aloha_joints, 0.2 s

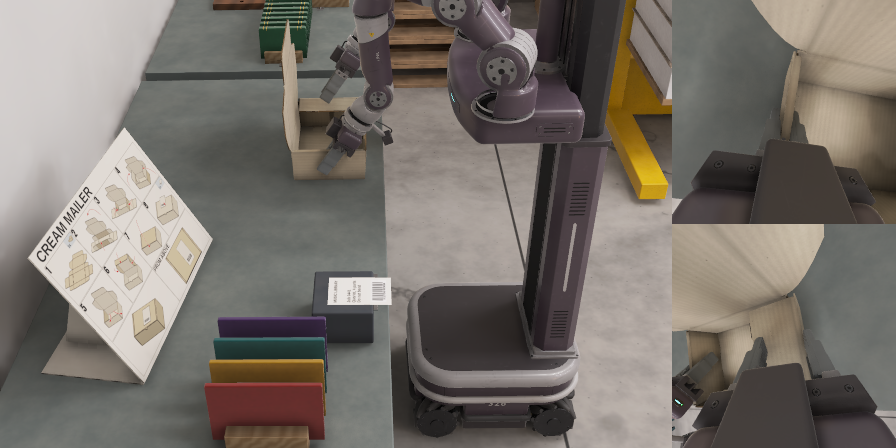R joints -1 12 48 115 -21 -32 29, 434 -141 99, 58 20 -79, -3 -96 -26, 54. L joints -20 42 21 122 17 -39 3, 438 95 37, 56 0 -83, -1 -100 0, 13. Torso joints 714. Base. Camera 357 1808 1103, 3 -81 -58, -100 -1 -3
[-0.351, 0.732, 0.375, 2.131, 0.302, -0.679, 0.049, 0.14, -0.014, 0.205, 0.840, 2.000, -0.367, -0.562, 0.507, 0.57, 0.714, 0.000, 0.000, 0.000]

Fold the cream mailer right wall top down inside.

[-0.350, 0.730, 0.375, 2.131, 0.292, -0.680, 0.050, 0.00, -0.064, 0.194, 0.869, 1.989, -0.226, -0.536, 0.392, 0.50, 0.712, 0.000, 0.000, 0.000]
